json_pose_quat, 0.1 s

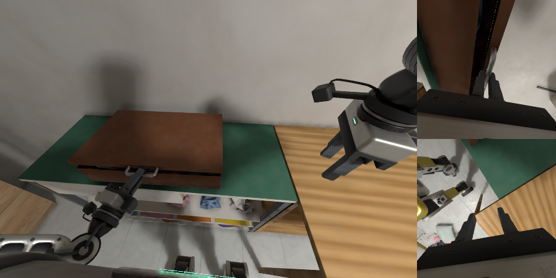R 300 -235 315, 0 0 -100, 93 -36 0, 49. L 323 251 144, 97 -21 -10, 10 0 100, 10. Base. Head 5 48. Camera 119 7 568, 67 6 -74, 9 -100 0
{"right": {"position": [0.300, -0.235, 0.315], "rotation": [0.002, -0.824, -0.567, 0.001], "gripper": 0.049}, "left": {"position": [0.323, 0.251, 0.144], "rotation": [0.528, 0.571, 0.471, 0.416], "gripper": 0.010}, "base": [0.000, 0.000, 0.000], "head": [0.086, 0.838]}

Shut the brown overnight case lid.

{"right": {"position": [0.299, -0.234, 0.315]}, "left": {"position": [0.322, 0.252, 0.140], "rotation": [0.524, 0.571, 0.478, 0.414], "gripper": 0.007}}
